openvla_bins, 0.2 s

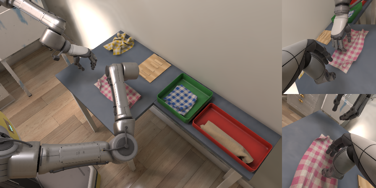R -134 -40 1173, 3 56 83, -71 -57 41, 47, tips 13 19 134, 25 82 135, 7 82 135, -11 83 131. L -280 -138 1141, 9 62 78, -96 27 -10, 34, tips 14 -26 134, 25 -75 135, 7 -75 135, -11 -76 131. Base. Camera 968, -7 -56 -83

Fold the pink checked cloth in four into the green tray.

128 131 132 128 128 128 115 128 128 128 128 128 128 128 128 128 128 128 128 128 128 128 128 128 128 83 128 128 128 128 128 128 128 128 128 128 128 128 128 128 128
